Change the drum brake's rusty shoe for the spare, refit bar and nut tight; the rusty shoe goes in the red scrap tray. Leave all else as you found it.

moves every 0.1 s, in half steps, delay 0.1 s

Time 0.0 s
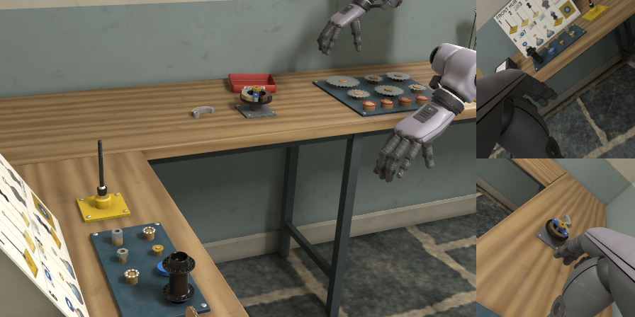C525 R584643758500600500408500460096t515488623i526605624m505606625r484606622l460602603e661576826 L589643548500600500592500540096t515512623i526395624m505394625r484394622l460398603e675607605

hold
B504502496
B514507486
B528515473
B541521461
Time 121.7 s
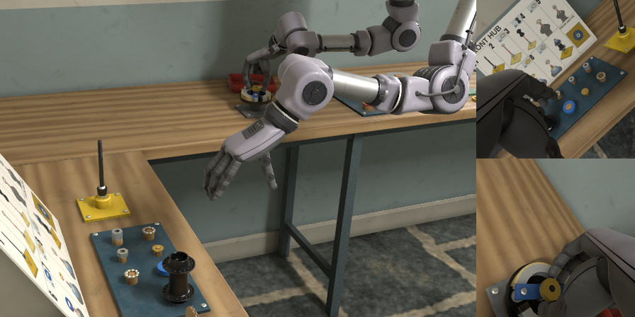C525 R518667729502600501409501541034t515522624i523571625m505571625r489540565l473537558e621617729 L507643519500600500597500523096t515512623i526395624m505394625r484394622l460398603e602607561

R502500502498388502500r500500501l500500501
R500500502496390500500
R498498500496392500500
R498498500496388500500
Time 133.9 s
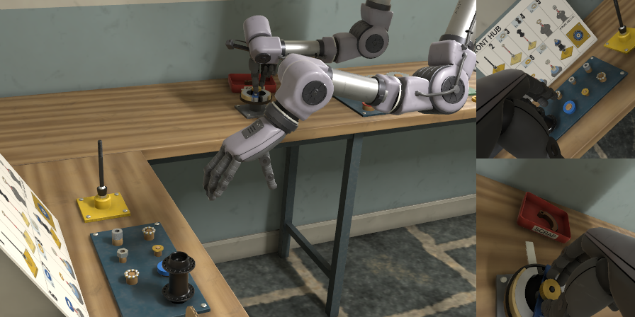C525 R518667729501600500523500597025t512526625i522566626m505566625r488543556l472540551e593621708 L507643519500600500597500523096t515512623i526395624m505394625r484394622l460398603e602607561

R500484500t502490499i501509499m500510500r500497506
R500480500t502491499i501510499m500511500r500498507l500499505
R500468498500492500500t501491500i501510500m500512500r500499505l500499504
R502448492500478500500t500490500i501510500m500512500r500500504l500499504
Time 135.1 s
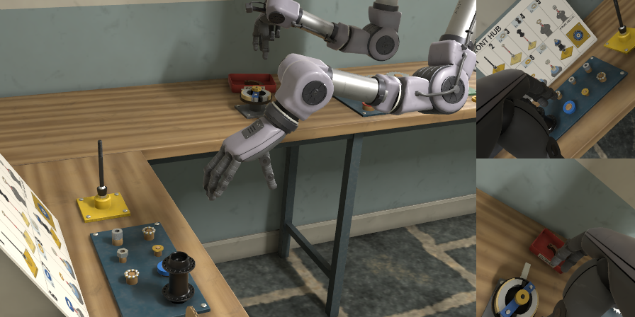C525 R520638724500600500481500598073t515503624i525591625m505591625r489540566l473538559e599621703 L507643519500600500597500524096t515512623i526395624m505394625r484394622l460398603e602607561

hold
hold
hold
hold
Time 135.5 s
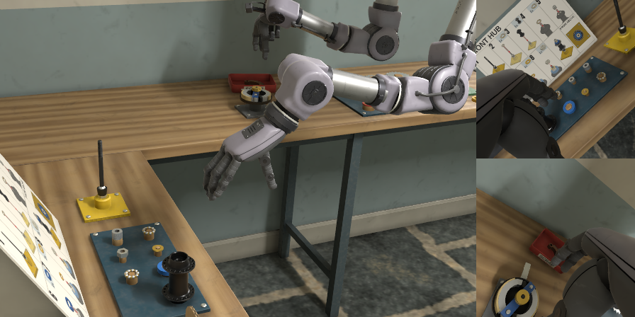C525 R520638724500600500481500598073t515503624i525591625m505591625r489540566l473538559e599621703 L507643519500600500597500523096t515512623i526395624m505394625r484394622l460398603e602607561

hold
hold
hold
hold
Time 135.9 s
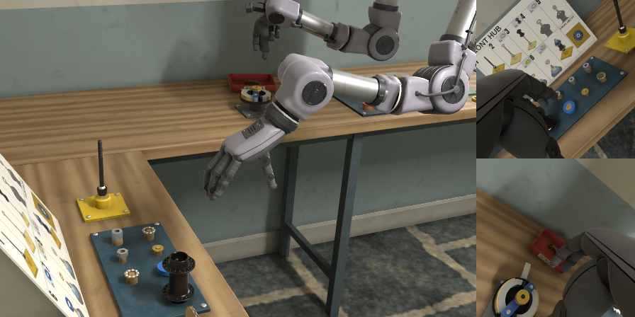C525 R520638724500600500481500598073t515503624i525591625m505591625r489540566l473538559e599621703 L507643519500600500597500523096t515512623i526395624m505394625r484394622l460398603e602607561

done
